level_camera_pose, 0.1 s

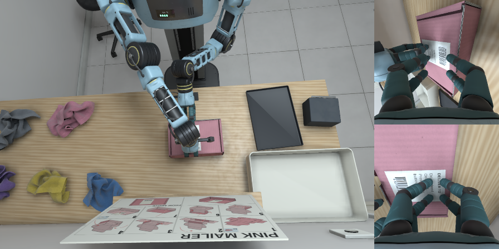R -60 903 159, 0 100 -2, 5 -2 -100, 12, tips 19 -14 131, 19 14 131, -19 14 131, -19 -15 131. L -68 872 260, 6 67 -74, 3 74 67, 35, tips 19 26 131, 19 -26 131, -19 -26 131, -19 29 131. Base. Camera 1793, -8 96 27, 100 9 0
R485726290500600498505498400012t500500500i500500500m500500500r500500500 L483718315506567426503574567035t500500500i500500500m500500500r500500500 B500500500

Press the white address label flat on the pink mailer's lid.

R485728290500600499505499400016i500505502m500505503r500500501 L483716317506567426503574568035r500497500
